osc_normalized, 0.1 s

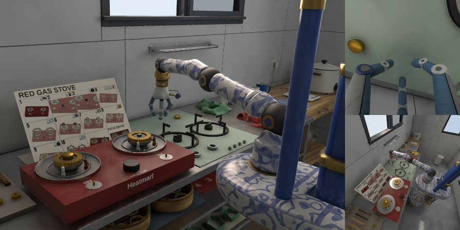R 722 -97 52, 5 -1 -100, 17 98 0, 46, tips 0 -31 146, 27 16 146, -27 15 147. Base. Camera -425 1014 576, 66 -69 -31, -71 -70 4

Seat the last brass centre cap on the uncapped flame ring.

[0.000, 0.000, 0.000, 0.000, 0.000, 0.000, 0.35, 0.000, 0.000, 0.000, 0.000, 0.000, 0.000, 0.000, 0.000, 0.000, 0.002, -0.147, 0.000]
